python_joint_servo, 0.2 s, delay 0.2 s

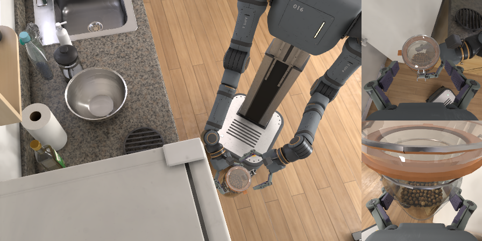R joints 34 -11 31 64 -47 -98, 628 77 933, 40 79 -47, 89 -45 -1, 102. L joints 9 -3 97 27 -69 -35, 597 93 1042, 56 -47 -68, -57 -82 9, 106. Torso joints 906. Camera 1063 14 2269, -39 -19 -90, -52 85 4
right.servo_j([0.589, -0.193, 0.541, 1.119, -0.824, -1.718])
right.gripper.move(0.102)
left.servo_j([0.155, -0.059, 1.695, 0.471, -1.210, -0.603])
left.gripper.move(0.106)
torso.move(0.906)

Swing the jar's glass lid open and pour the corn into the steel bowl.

right.servo_j([0.581, -0.193, 0.559, 1.109, -0.828, -1.706])
right.gripper.move(0.093)
left.servo_j([0.080, -0.030, 1.613, 0.751, -0.885, -0.809])
